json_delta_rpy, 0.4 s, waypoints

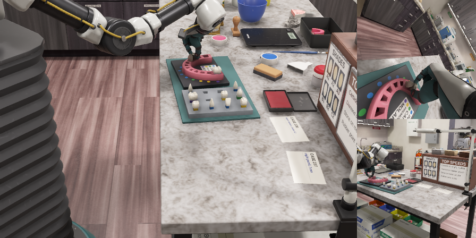R 613 -266 61, 27 2 -96, 20 98 7, 7, tips 14 33 124, 16 64 126, 7 45 63, -10 43 56, -22 42 51. Base. Camera -490 -1150 706, 64 55 -54, 66 -75 1

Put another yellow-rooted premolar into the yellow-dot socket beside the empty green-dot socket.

{"arm": {"position": {"x": -1.5, "y": -1.4, "z": 27.7}, "rotation": {"roll": 0.0, "pitch": -0.1, "yaw": 0.1}, "grip": 0.18, "thumb": {"thumb_x": 1.6, "thumb_y": -7.7, "thumb_z": 0.0}, "index": {"index_x": -1.1, "index_y": 5.3, "index_z": 0.0}, "middle": {"middle_x": 0.0, "middle_y": -2.3, "middle_z": 8.8}, "ring": {"ring_x": 0.0, "ring_y": -2.4, "ring_z": 6.5}, "little": {"little_x": 0.1, "little_y": -1.4, "little_z": 4.5}}, "base": {"forward": -0.1, "left": 0.1, "turn_left": 0.0}}
